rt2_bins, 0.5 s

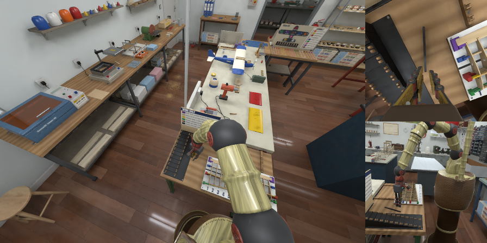R 431 398 76, 0 -1 -100, -11 -99 1, 17. Base. Camera 39 243 1040, 51 36 -78, 58 -82 0

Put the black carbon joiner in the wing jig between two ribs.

0 128 129 105 128 128 128 222 128 128 128
